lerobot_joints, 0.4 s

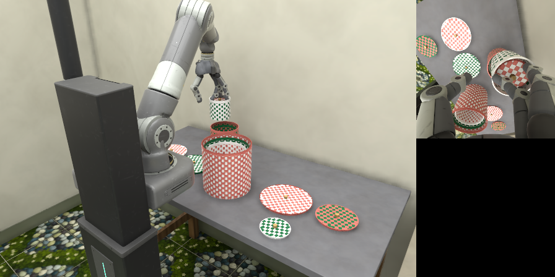R joints 1 33 35 83 -42 84 35, 609 240 292, -2 2 -100, 92 -40 -3, 44, tips 0 -42 175, 30 88 179, 0 25 180, -30 88 178. Torso joints 774. Base. Camera -487 -698 718, 69 60 -41, 64 -77 -3
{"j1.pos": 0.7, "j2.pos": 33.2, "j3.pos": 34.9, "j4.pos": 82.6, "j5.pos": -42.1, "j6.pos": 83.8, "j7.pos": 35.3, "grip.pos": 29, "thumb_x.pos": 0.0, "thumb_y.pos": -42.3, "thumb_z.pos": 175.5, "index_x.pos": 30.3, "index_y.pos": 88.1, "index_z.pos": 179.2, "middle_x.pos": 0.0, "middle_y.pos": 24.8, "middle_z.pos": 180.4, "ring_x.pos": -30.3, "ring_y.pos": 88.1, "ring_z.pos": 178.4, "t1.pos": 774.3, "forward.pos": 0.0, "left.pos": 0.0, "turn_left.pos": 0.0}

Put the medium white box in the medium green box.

{"j1.pos": 3.8, "j2.pos": 32.3, "j3.pos": 34.4, "j4.pos": 87.1, "j5.pos": -39.8, "j6.pos": 79.7, "j7.pos": 34.4, "grip.pos": 19, "thumb_x.pos": 0.0, "thumb_y.pos": -42.4, "thumb_z.pos": 176.4, "index_x.pos": 30.3, "index_y.pos": 95.4, "index_z.pos": 176.1, "middle_x.pos": 0.0, "middle_y.pos": 13.9, "middle_z.pos": 177.4, "ring_x.pos": -30.3, "ring_y.pos": 94.5, "ring_z.pos": 175.9, "t1.pos": 773.5, "forward.pos": 0.0, "left.pos": 0.0, "turn_left.pos": 0.0}
